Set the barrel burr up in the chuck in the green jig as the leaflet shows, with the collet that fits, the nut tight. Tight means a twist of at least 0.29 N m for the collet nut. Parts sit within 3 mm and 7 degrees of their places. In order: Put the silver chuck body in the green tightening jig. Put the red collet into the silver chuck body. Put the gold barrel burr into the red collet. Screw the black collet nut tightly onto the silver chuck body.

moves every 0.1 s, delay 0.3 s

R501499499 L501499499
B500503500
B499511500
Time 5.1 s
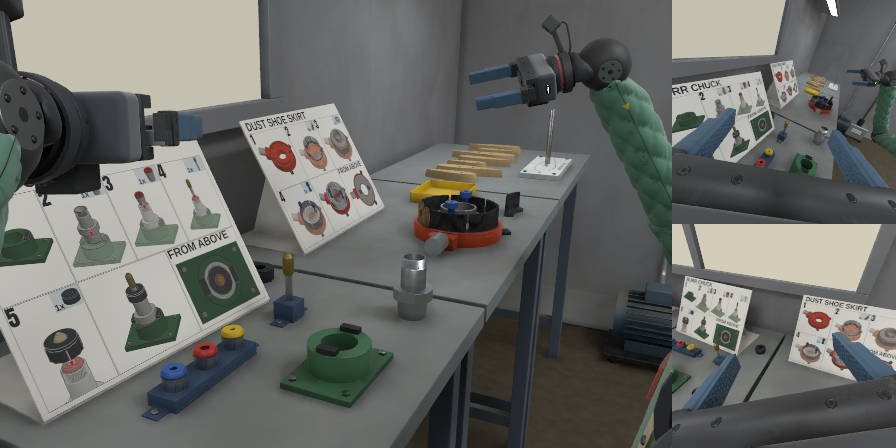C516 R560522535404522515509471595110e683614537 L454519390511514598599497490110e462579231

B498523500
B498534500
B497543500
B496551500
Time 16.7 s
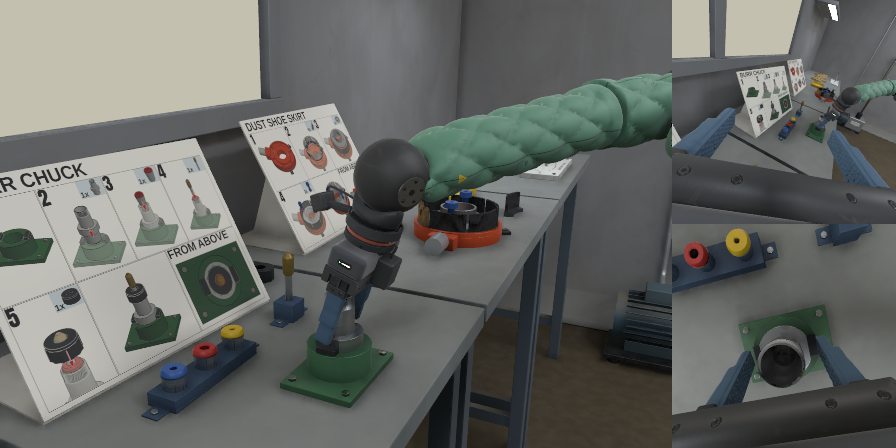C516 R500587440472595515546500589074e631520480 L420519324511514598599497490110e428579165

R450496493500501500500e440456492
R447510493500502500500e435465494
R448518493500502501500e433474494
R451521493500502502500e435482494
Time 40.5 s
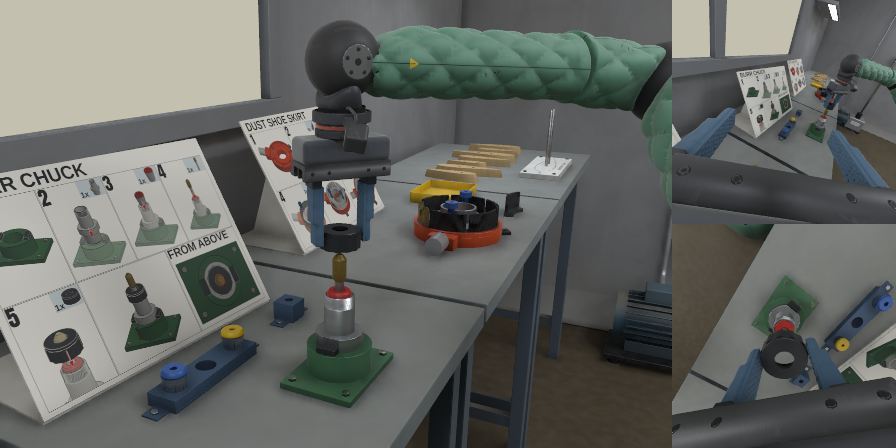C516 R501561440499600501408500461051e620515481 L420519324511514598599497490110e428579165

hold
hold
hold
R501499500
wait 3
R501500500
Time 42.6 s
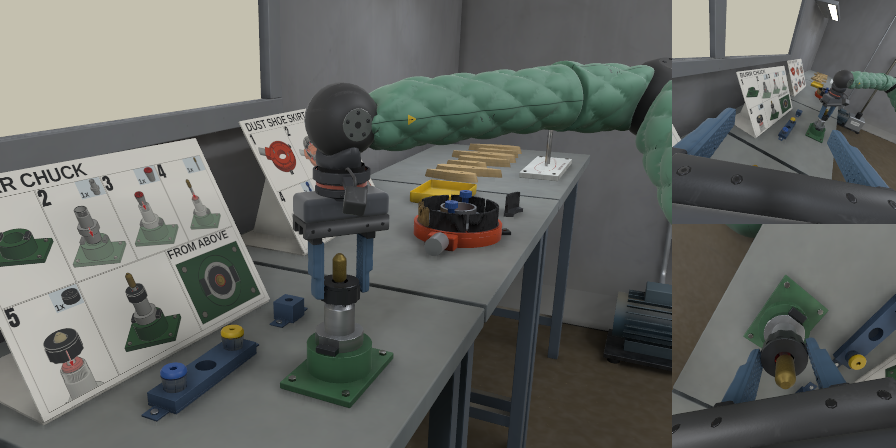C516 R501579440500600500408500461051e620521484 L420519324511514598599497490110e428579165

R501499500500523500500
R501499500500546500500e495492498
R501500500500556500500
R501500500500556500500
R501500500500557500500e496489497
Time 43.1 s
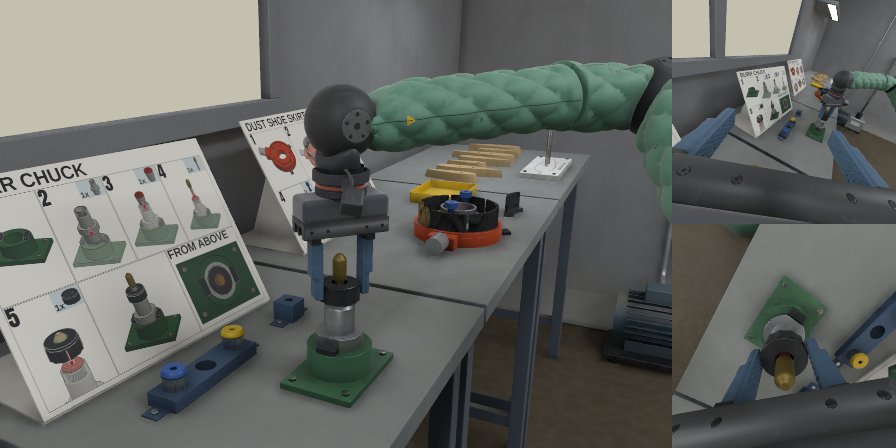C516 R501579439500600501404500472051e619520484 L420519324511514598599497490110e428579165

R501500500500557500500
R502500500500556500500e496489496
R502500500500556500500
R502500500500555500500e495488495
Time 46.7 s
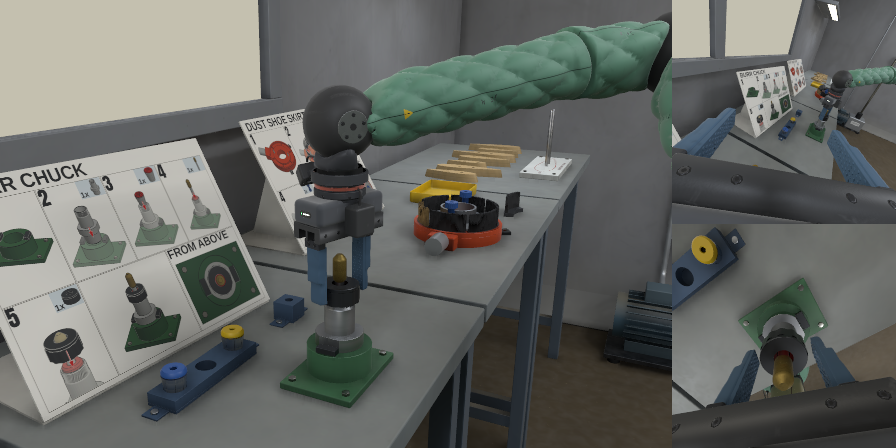C516 R501579440501600500564500576062e620505477 L420519324511514598599497490110e428579165

R501499499500445500500
R501499500499444500500
R501498500499445500500e496511506
R501499500500444500500
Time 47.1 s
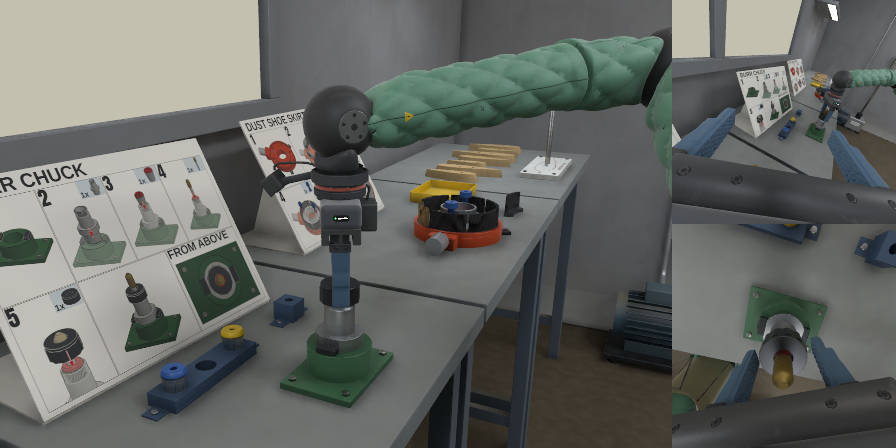C516 R501579440501600501488500599062e620511480 L420519324511514598599497490110e428579165

R501500500500445500500
R501499499500445500500e495508504
R501498499500445500500
R501499500500444500500
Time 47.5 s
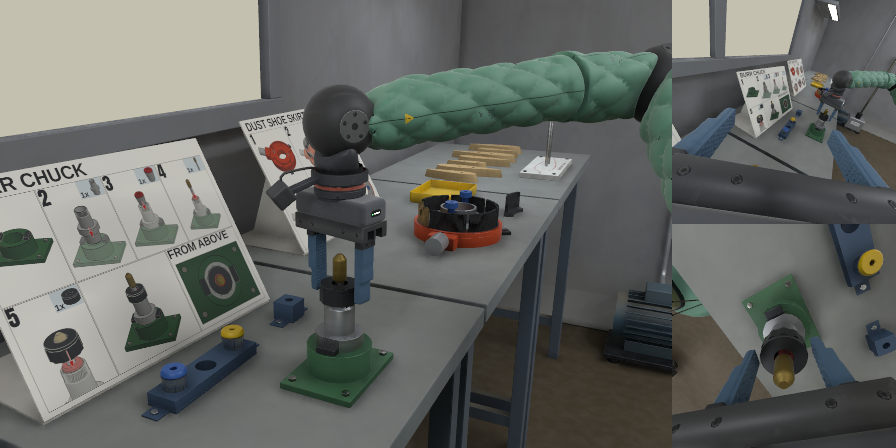C516 R501579440501600501419500559062e619516482 L420519324511514598599497490110e428579165

R501498500499444500500e495508504
R501499500499444500500
R501499500500444500500
R501499499500444500500e495507504
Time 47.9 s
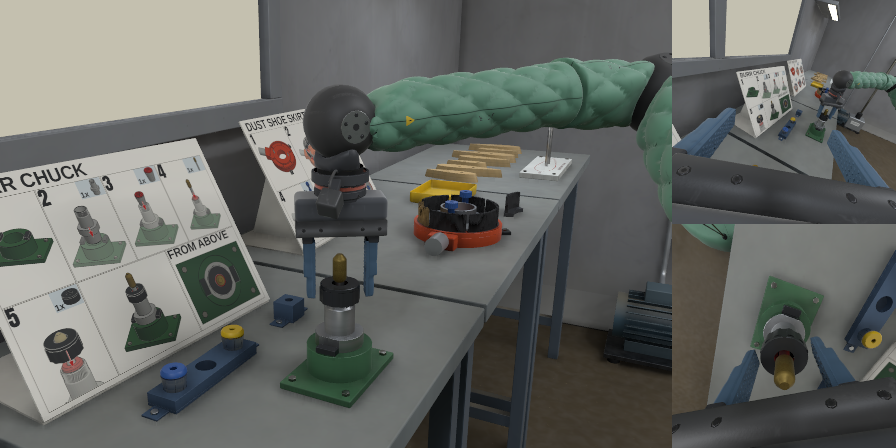C516 R501579440500600501404500471062e619521484 L420519324511514598599497490110e428579165

R501499499500445500500
R501499500500444500500
R501499500500448501500e495506502
R501499499500467500500
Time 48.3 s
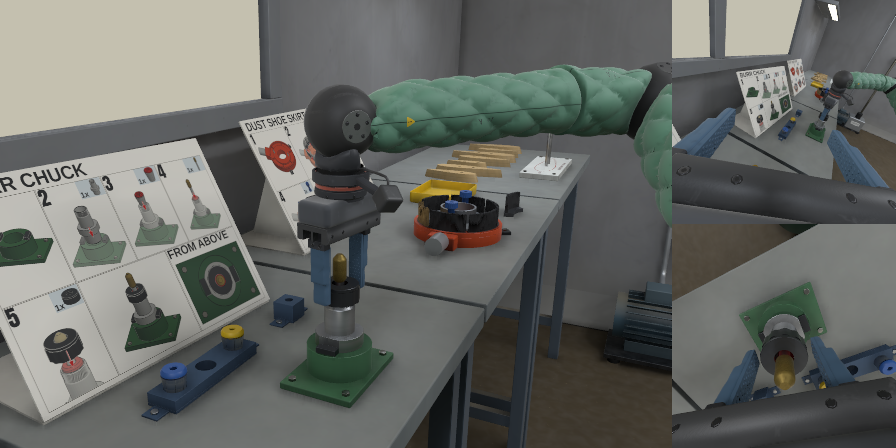C516 R501579440500600500447500415062e619523485 L420519324511514598599497490110e428579165

R501499500500488500500
hold
R501499500500501500460
R501499499500501500460
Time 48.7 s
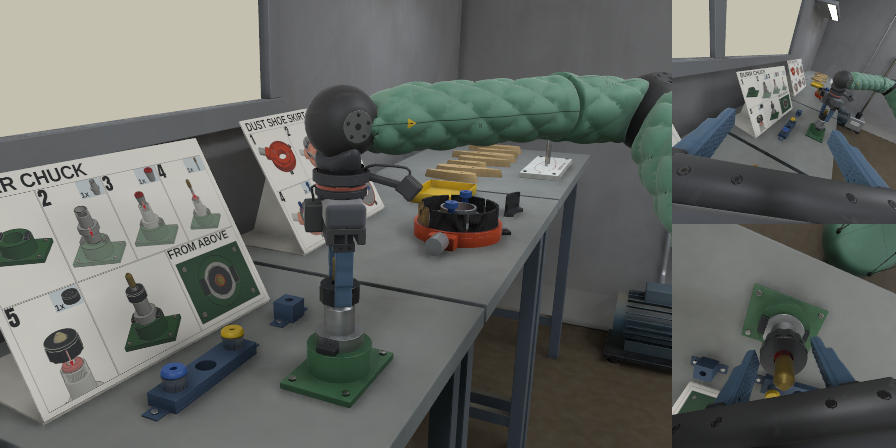C516 R501579440500600500515500401062e619526486 L420519324511514598599497490110e428579165

R501499499500500500460
R501499500500500500460
R502499499500500500490
R502499499500500500490
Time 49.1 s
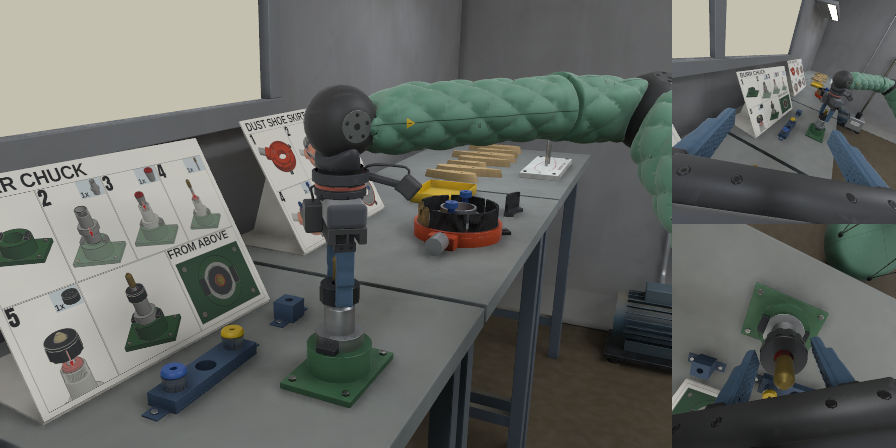C516 R501579440500600500515500401059e619526486 L420519324511514598599497490110e428579165

R501499499500500500490
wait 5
R502499499500523500500
R502499500500546500500e497495499
R501499499500555500500
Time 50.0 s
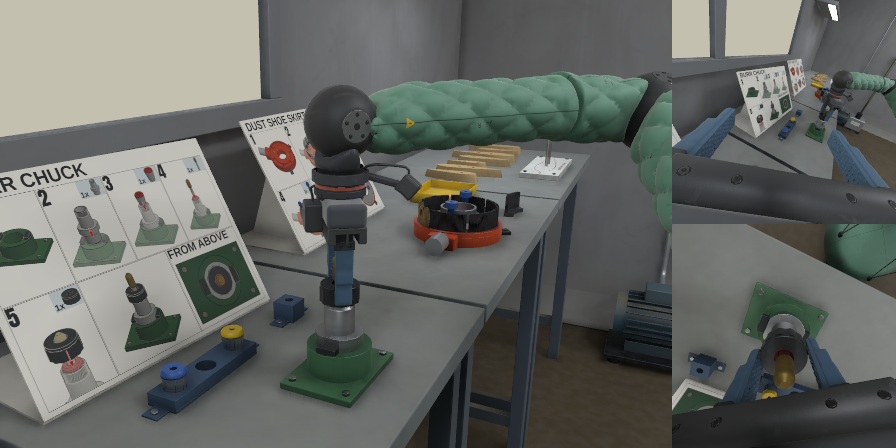C516 R501579440500600500515500401051e619526486 L420519324511514598599497490110e428579165

R501499499500557500500e496494499
R501499499500556500500
R501499499500557500500
R501499499500557500500e496489497
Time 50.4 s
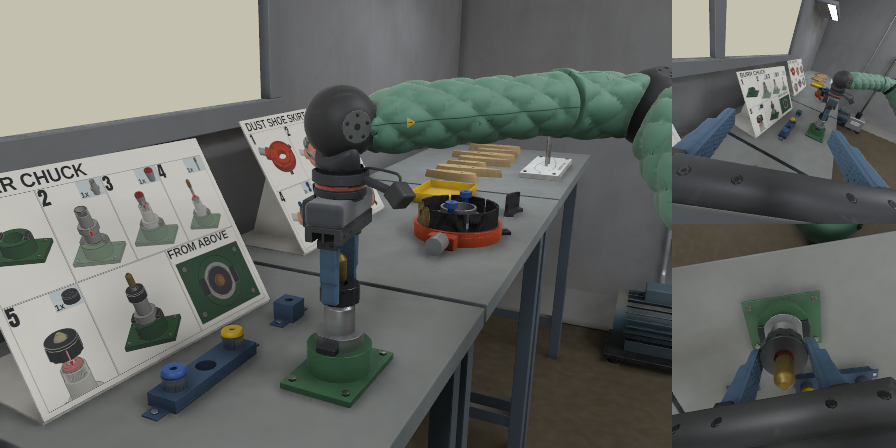C516 R501579440499600500444500417051e619523485 L420519324511514598599497490110e428579165

R501499499500556500500
R501499499500556500500e495490497
R501499499500556500500
R501499499500556500500e495490497
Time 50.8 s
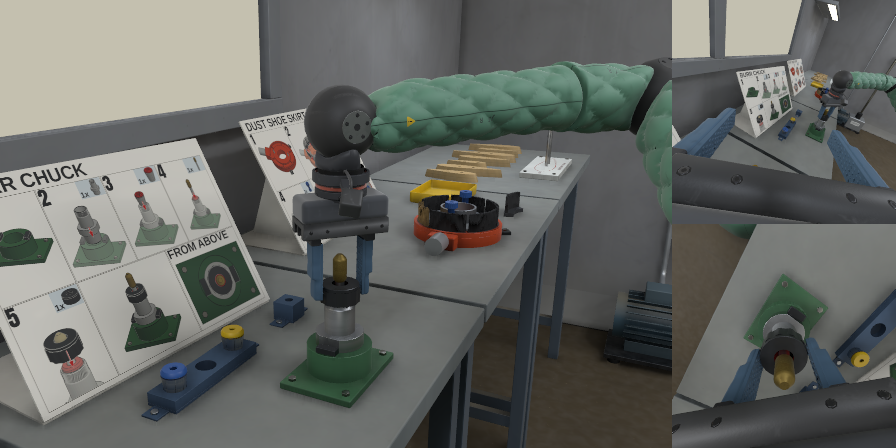C516 R501579440500600500403500476051e619521484 L420519324511514598599497490110e428579165

R501499499500556500500
R501499499500555500500e495488496
R501499499500556500500
R501499499500556500500e495488496
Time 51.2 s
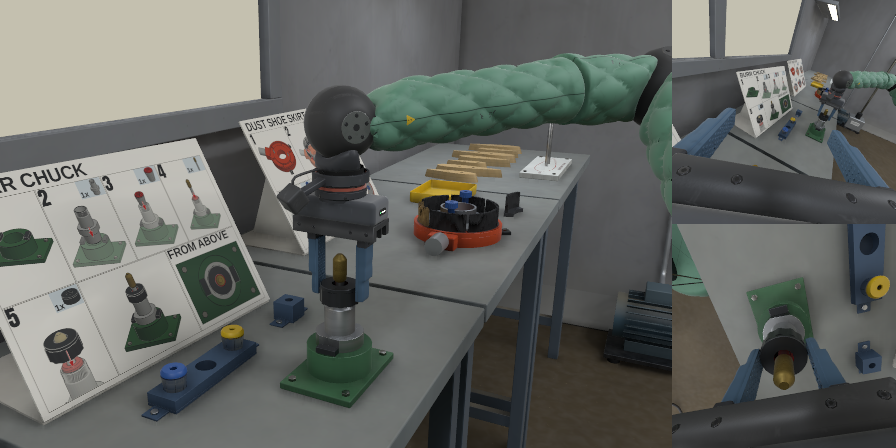C516 R501579440500600501423500563051e620516482 L420519324511514598599497490110e428579165

R501499499500556500500
R501499499500556500500e495486495
R501499499500556500500
R501499499500557500500e496485494
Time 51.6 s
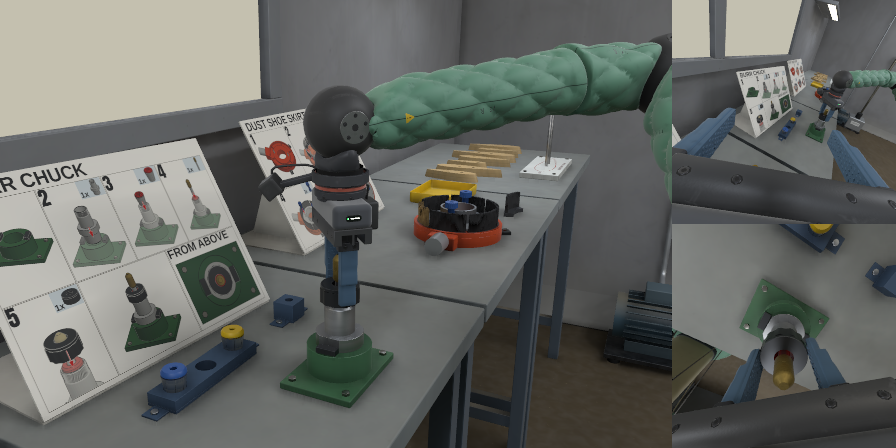C516 R501579440500600500494500600051e620511480 L420519324511514598599497490110e428579165

R501499499500556500500
R501499499500557500500e496483492
R501499499500556500500
R501499500500555500500e495481491
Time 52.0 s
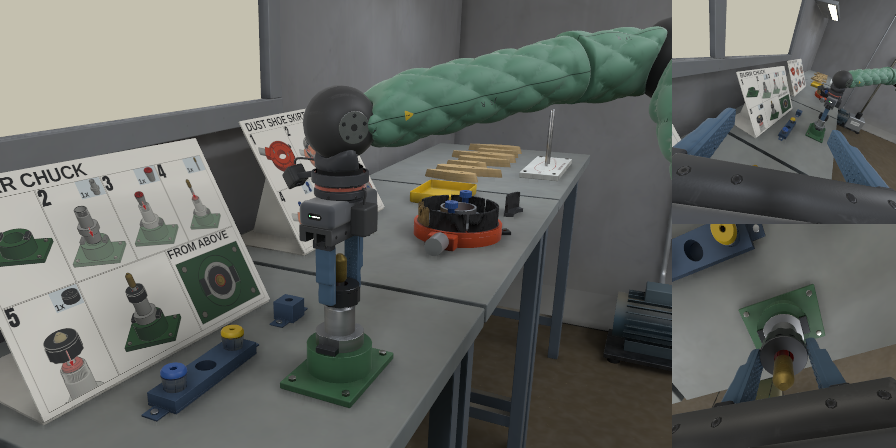C516 R501579440501600500570500571051e620505477 L420519324511514598599497490110e428579165

R501499500500557500500
R501499500500556500500e494478488
R501499500500555500500
R501499500500550500500e493477487
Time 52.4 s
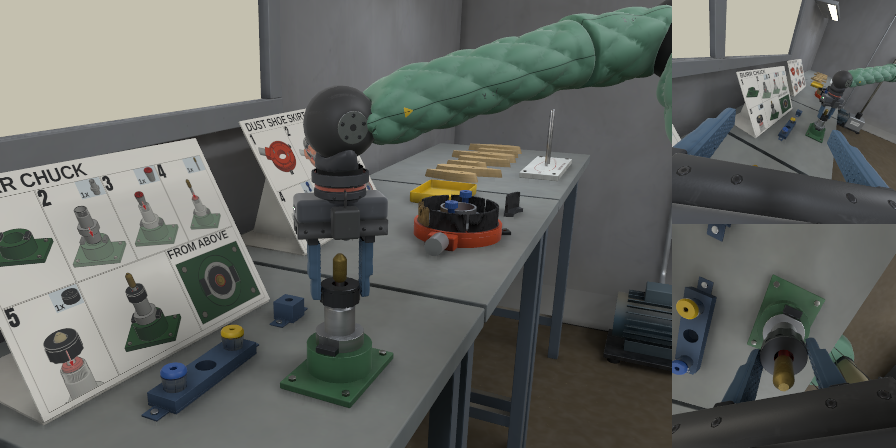C516 R501579440500600499600500507051e620499474 L420519324511514598599497490110e428579165

R501499500500542500500
R501499500500527500500
R501499500500514500515
R501499500500505500511
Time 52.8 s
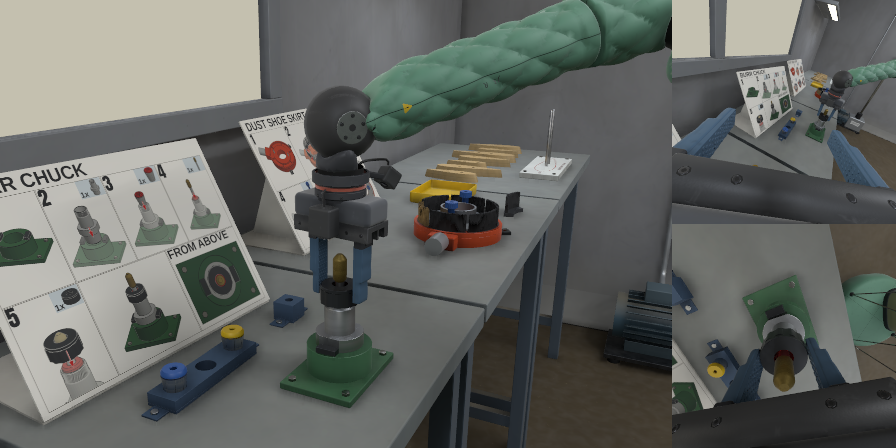C516 R501579440500600499572500431051e619488467 L420519324511514598599497490110e428579165

hold
R501499500500500500500
hold
hold
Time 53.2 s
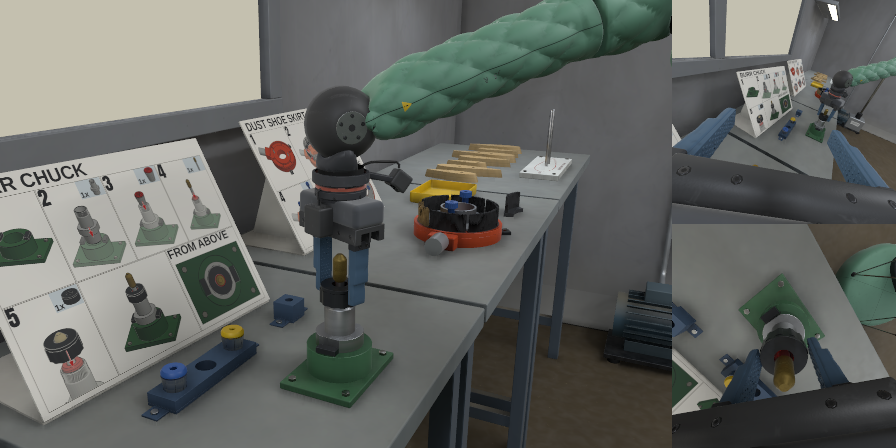C516 R501579440500600499563500422062e619486465 L420519324511514598599497490110e428579165

R502498500500496500500
R502499500500477500500e497513510
R501499500500457500500
R501500500500447500500e497526518
R502499500500445500500
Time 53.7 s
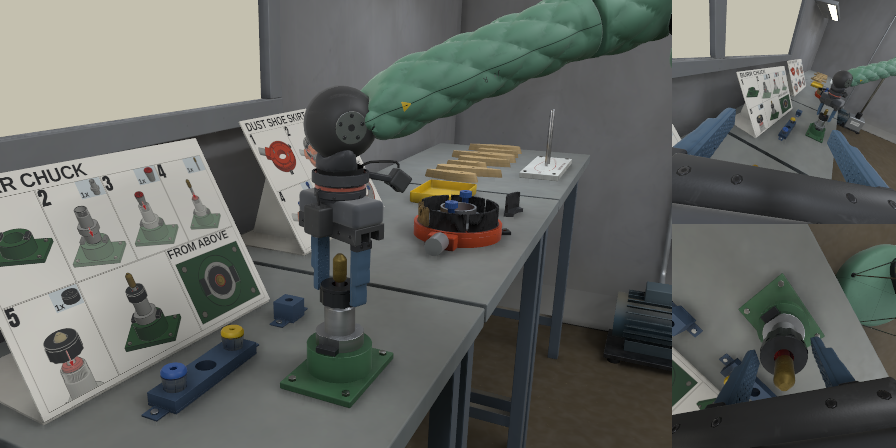C516 R501579440500600499565500424062e619486465 L420519324511514598599497490110e428579165

R502499500500444500500
R501499500500445501500e496520513
R501499499500444501500
R502500500500444500500e495518511
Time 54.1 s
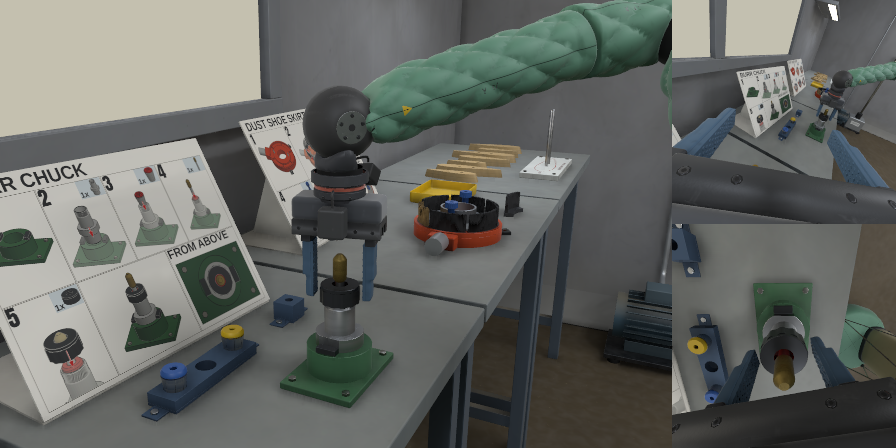C516 R501579440501600499600499495062e620498473 L420519324511514598599497490110e428579165

R501499500500445500500
R501499500500445500500e495515508
R501499500500444500500
R502499500500445500500
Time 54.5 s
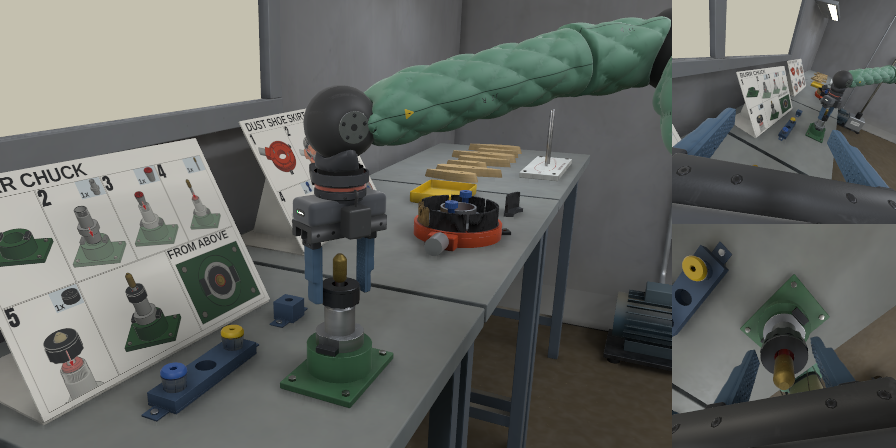C516 R501579439500600500578500562062e620504477 L420519324511514598599497490110e428579165

R501498500500444500500e495512507
R502499500500445500500
R501500500499444500500
R501499500499445500500e495509505
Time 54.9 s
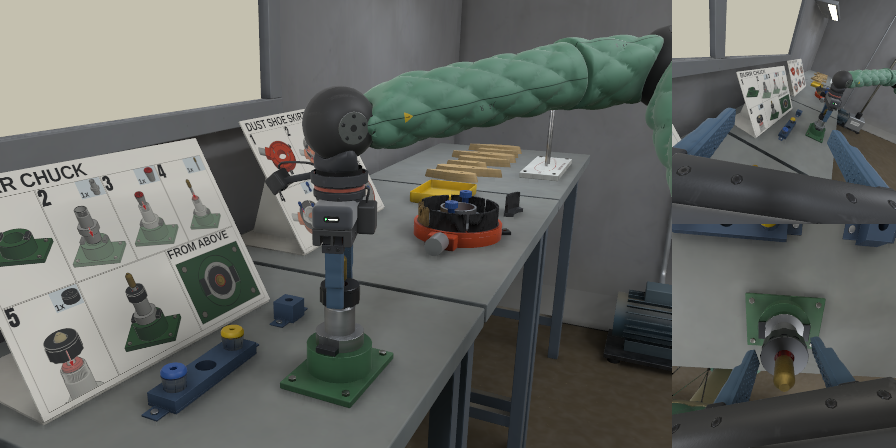C516 R501579440501600500498500600062e620511480 L420519324511514598599497490110e428579165

R501499500500445500500
R501499499500445500500e494509505
R501499499500445500500
R501499500500444500500e496510505
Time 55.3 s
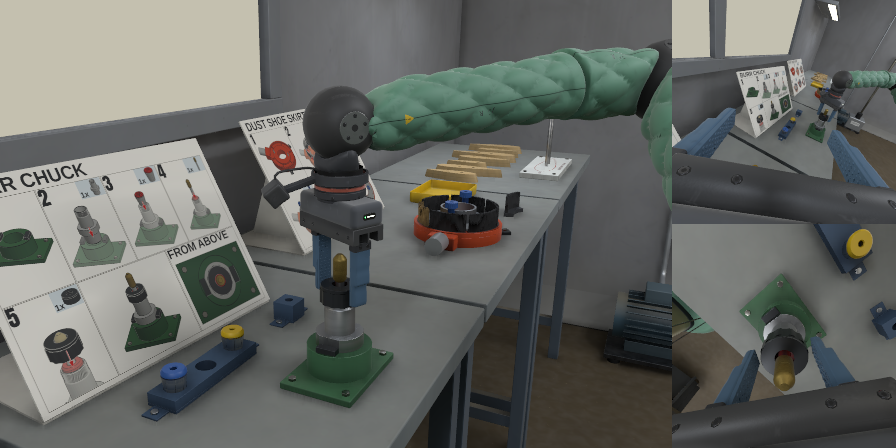C516 R501579440501600500425500566062e620516482 L420519324511514598599497490110e428579165

R501499500500444500500
R501499500500444500500
R501498500500443500500e496508504
R502499499500443500500
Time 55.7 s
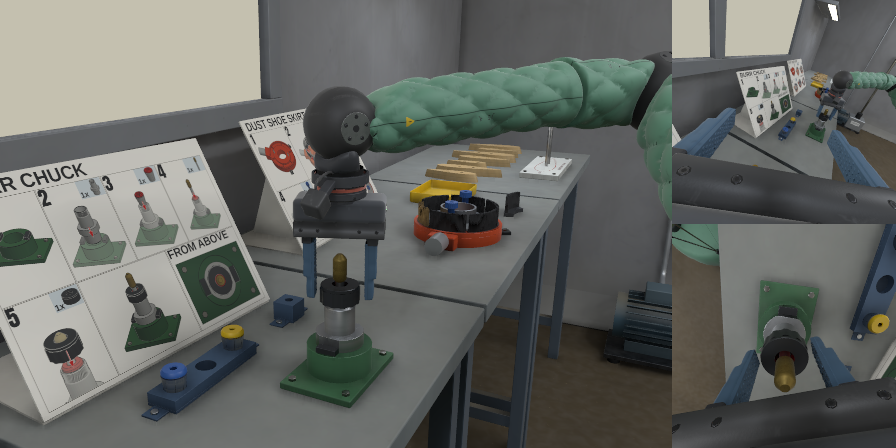C516 R501579440500600501400500501062e619519483 L420519324511514598599497490110e428579165

R501499499500444500500
R501499500500445500500e495506503
R501499500500444500500
R501499500500448500500
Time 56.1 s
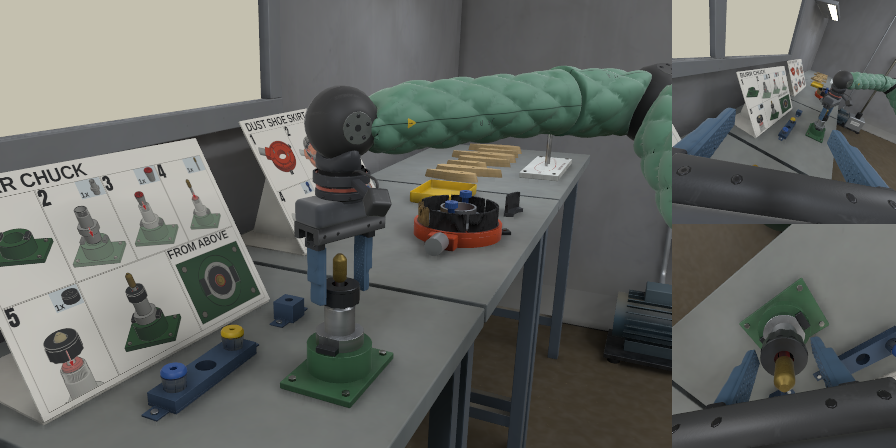C516 R501579440500600501432500427062e619523485 L420519324511514598599497490110e428579165

R501498499500467500500
R501499499500488500500e495503502
R501499500500498500500
R501499500500500500460
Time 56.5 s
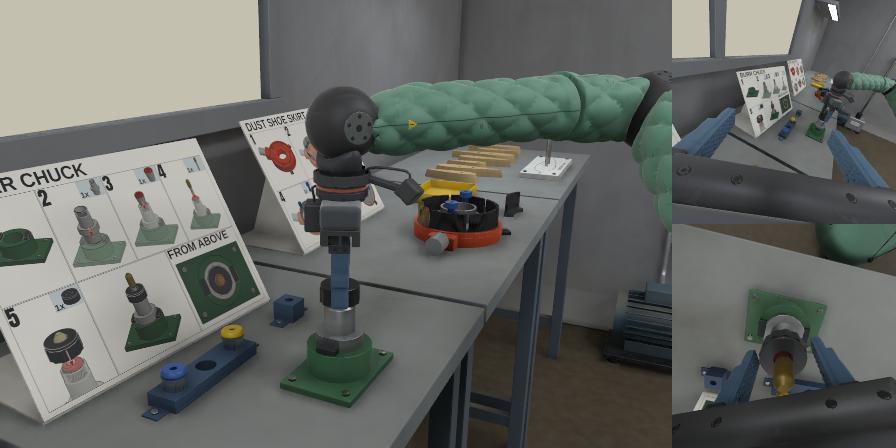C516 R501579440499600500505500400062e619525485 L420519324511514598599497490110e428579165

R501499500500500500460
R502499500500500500460
R502499499500500500490
R502499499500500500490
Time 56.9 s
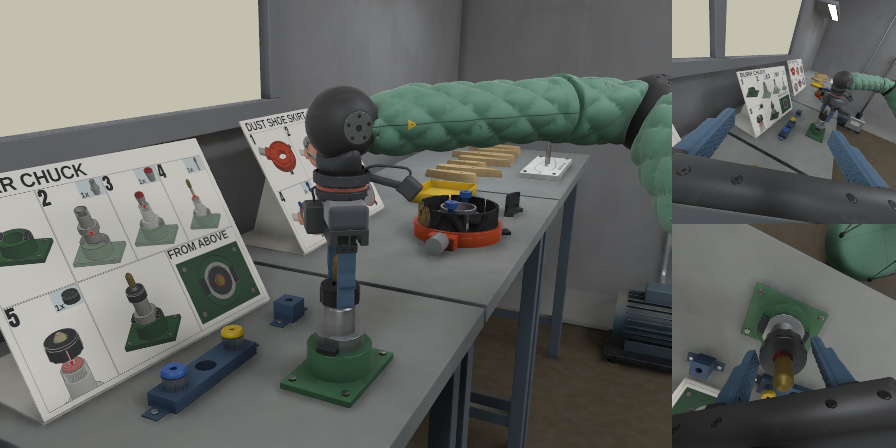C516 R501579440499600500516500401052e619526486 L420519324511514598599497490110e428579165

R502499499500500500490
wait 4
R502499499500523500500
R502499499500547500500
R502499499500557500500e496492498
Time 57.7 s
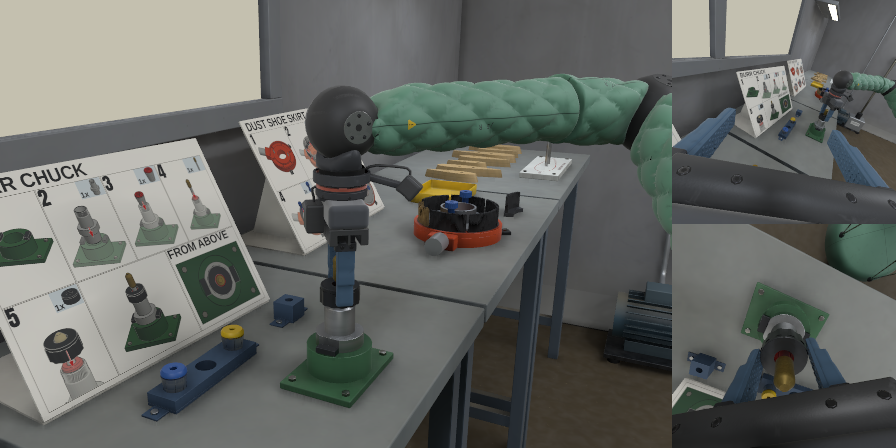C516 R501579440499600500516500401051e619527486 L420519324511514598599497490110e428579165

R502499499500556500500
R502499499500557500500e496492498
R502499499500558500500
R502499499500556500500e496491498
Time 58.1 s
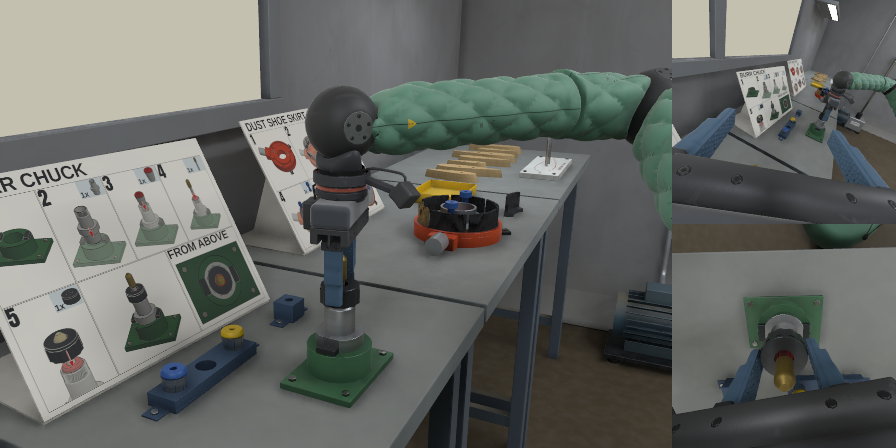C516 R501579440499600500455500411051e619524485 L420519324511514598599497490110e428579165

R502499499500557500500
R502499499500557500500e496491498
R502499499500557500500
R502499499500557500500
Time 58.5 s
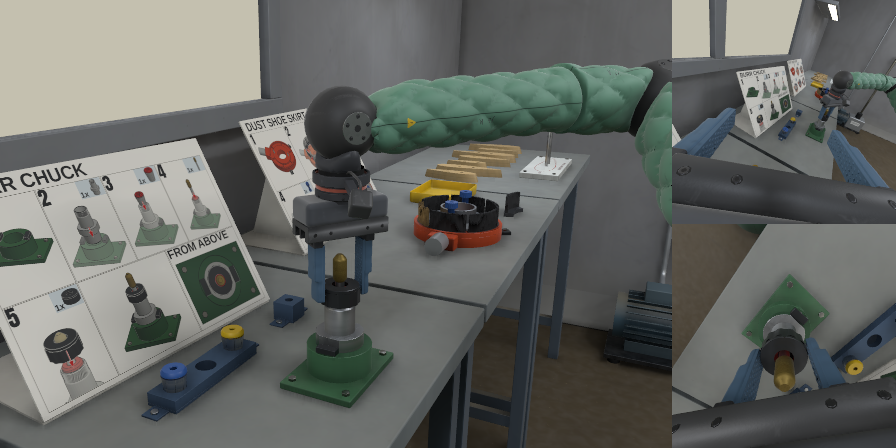C516 R501579440500600501404500474051e619520484 L420519324511514598599497490110e428579165

R502499499500557500500e497490497
R502499499500557500500
R502499499500558500500
R502499499500558500500e497487496
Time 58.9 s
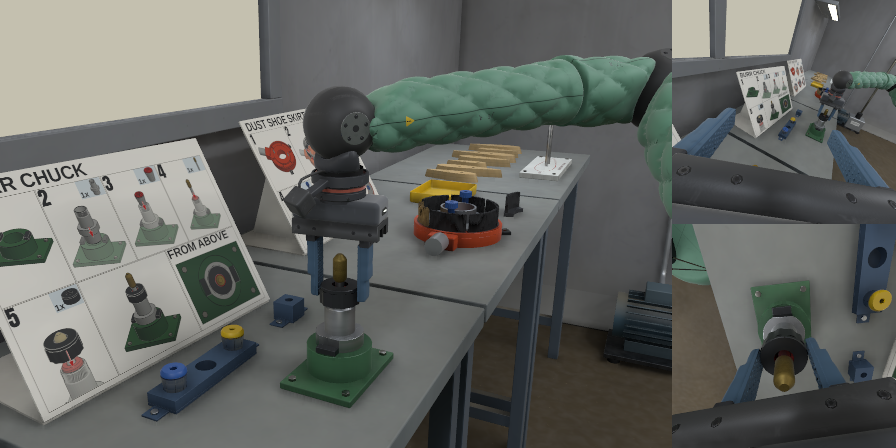C516 R501579440500600501415500553051e620516482 L420519324511514598599497490110e428579165

R502499499500557500500
R502499499500557500500e496488496
R502499499500557500500
R502499499500558500500e496485494
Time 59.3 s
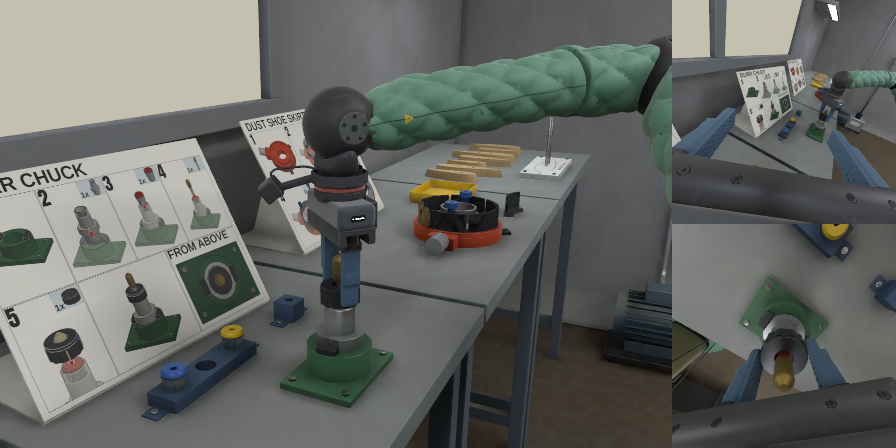C516 R501579440501600500483500598051e620511480 L420519324511514598599497490110e428579165

R502499498500556500500
R502499498500557500500e496483492
R502499498500558500500
R502499498500558500500e495481491
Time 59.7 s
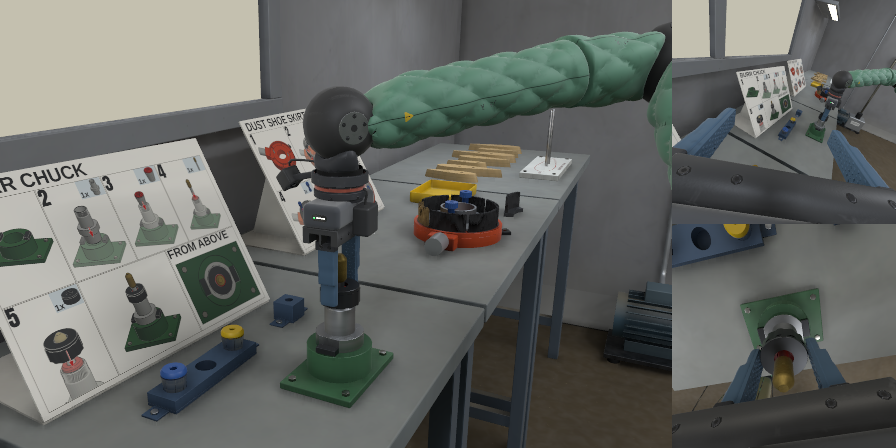C516 R501579440500600500552500585051e620508478 L420519324511514598599497490110e428579165

R502499498500557500500
R502499498499556500500
R502499498499557500500e494477487
R502499498500552500500
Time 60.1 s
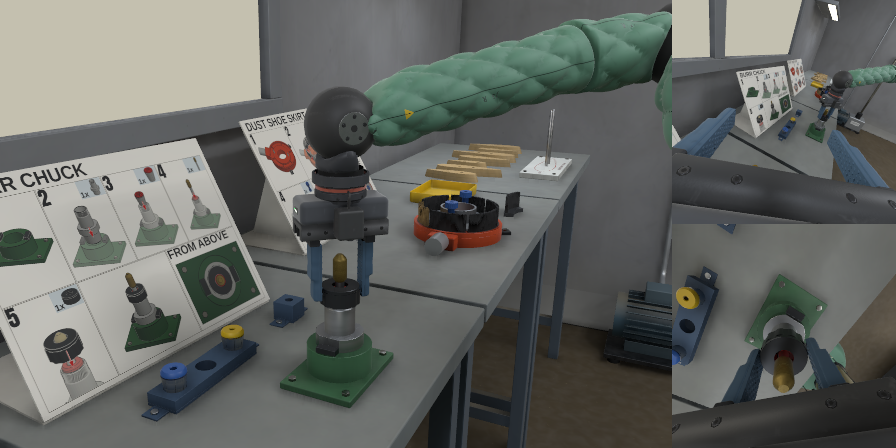C516 R501579440500600500600500509051e620498473 L420519324511514598599497490110e428579165

R502499498500543500500e492480489
R502499498500528500500
R502499499500514500514
R502499499499506500511
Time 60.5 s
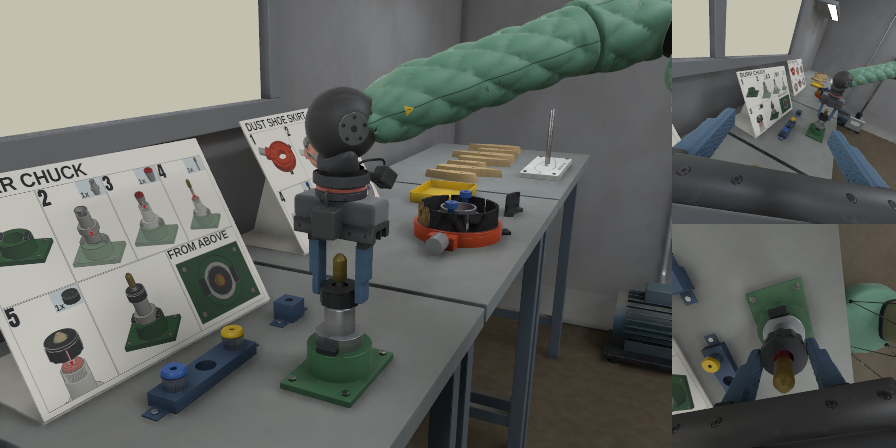C516 R501580440499600500577500436051e620489468 L420519324511514598599497490110e428579165

hold
R501499500
R501499500500496500500
R501499500500477500500
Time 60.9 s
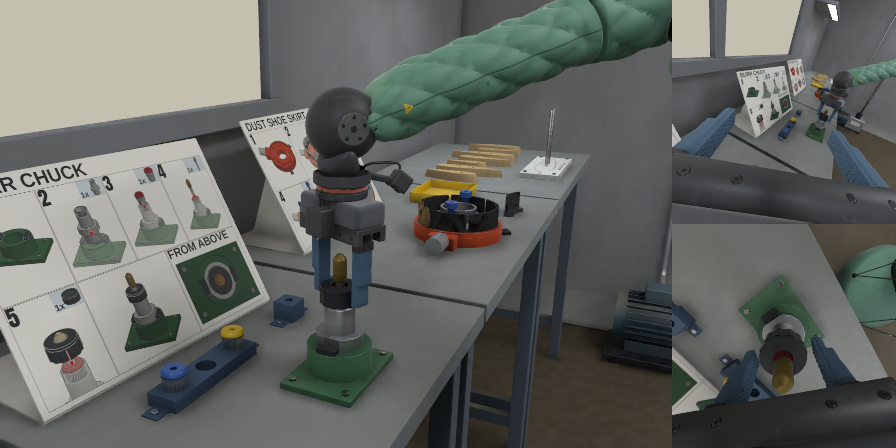C516 R501579439499600499563500423062e620488467 L420519324511514598599497490110e428579165

R501499500500457500500e496520514
R502500500500446500500
R502500500500444500500e496523515
R501499500500445500500
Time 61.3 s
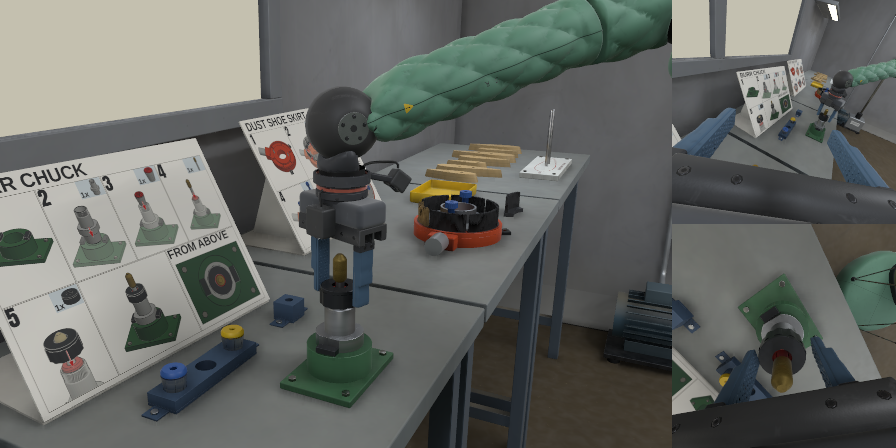C516 R501579439500600499579500438062e620492469 L420519324511514598599497490110e428579165

R501499500500445500500e496518512
R501498500500444501500
R501499500500445501500e496517510
R502499500500444500500
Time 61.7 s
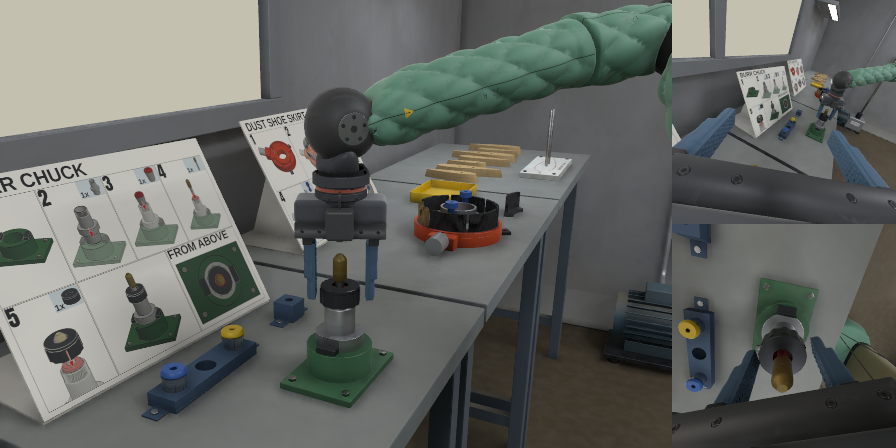C516 R501580439501600499600499505062e620499474 L420519324511514598599497490110e428579165

R502499500500444500500e494514508
R501499500500444500500
R501499500500444500500e494513507
R501499500500444500500
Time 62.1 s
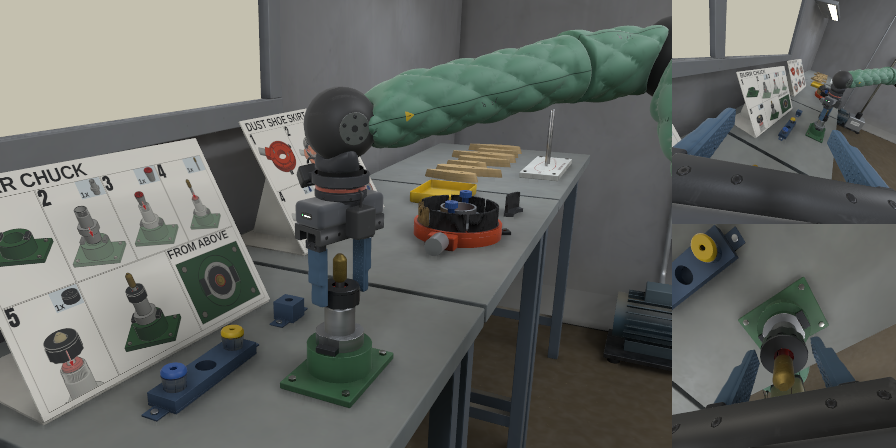C516 R501580439501600500564500577062e620507478 L420519324511514598599497490110e428579165

R501500500500443500500
R501499500499444500500e495510506
R501499500499445500500
R501499500500445500500e496511506
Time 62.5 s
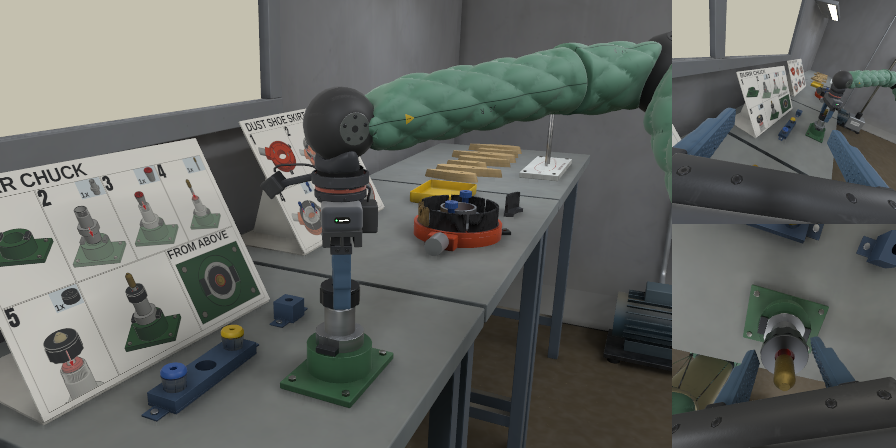C516 R501580440501600500487500599062e620512480 L420519324511514598599497490110e428579165

R501499499500445501500
R501499499500444500500
R501498500500444500500e495506503
R501498500500445500500
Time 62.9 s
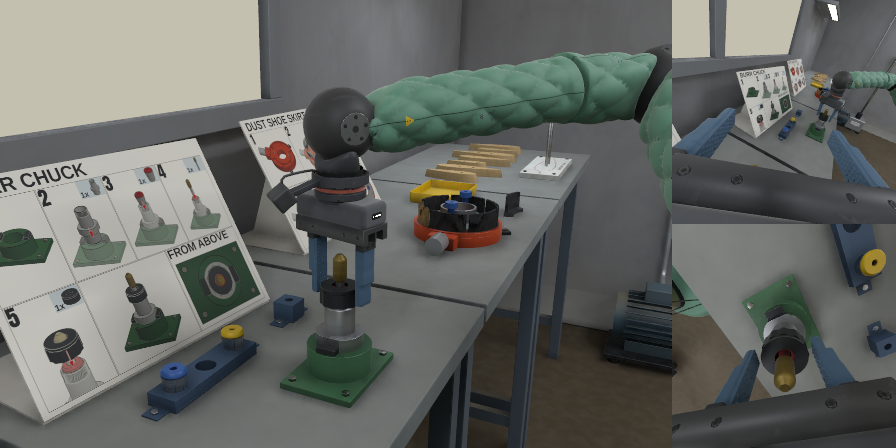C516 R501580440501600501419500558062e619517483 L420519324511514598599497490110e428579165

R501500500500444500500e495509504
R501499500500444500500
R501499500500444500500e495508504
R501498500500444500500
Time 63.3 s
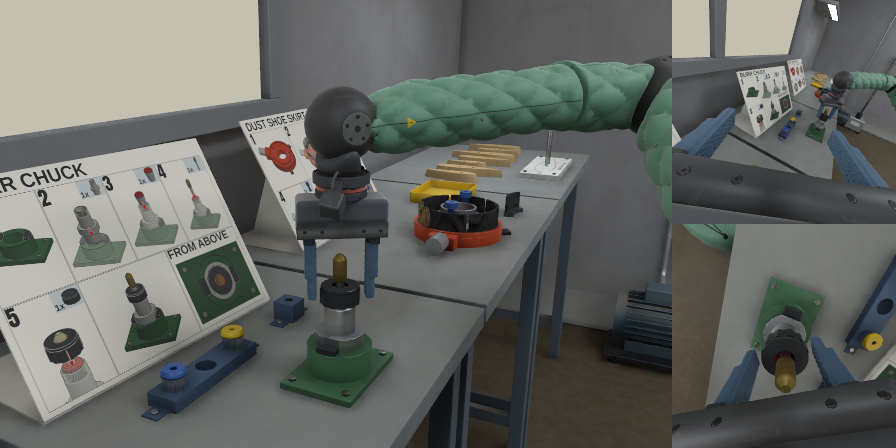C516 R501579440500600501405500470062e619521484 L420519324511514598599497490110e428579165

R501499500500445500500
R501499499500444500500e495507503
R501499499500449500500
R501500500500468500500
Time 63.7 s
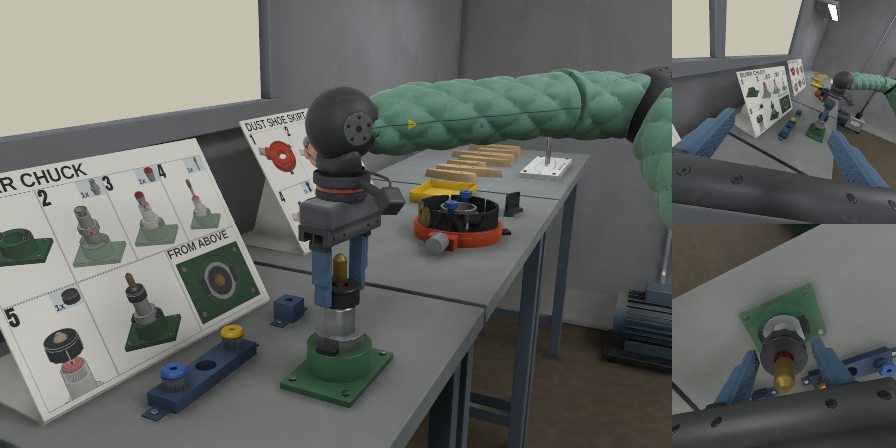C516 R501579440499600501448500415062e619524485 L420519324511514598599497490110e428579165

R501499500500488500500
hold
R501498499500500500460
R501498500500500500460
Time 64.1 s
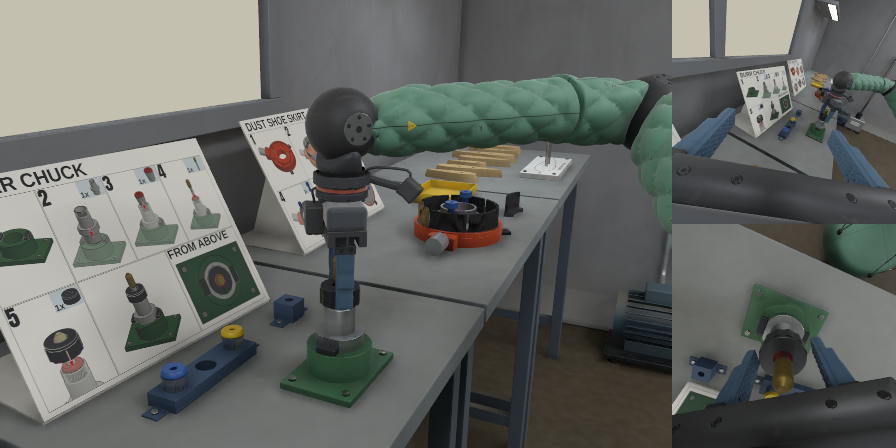C516 R501580440499600500514500401062e619526486 L420519324511514598599497490110e428579165

R501499500500500500460
R502499499500500500490
R502499499500500500490
R501499499500500500490
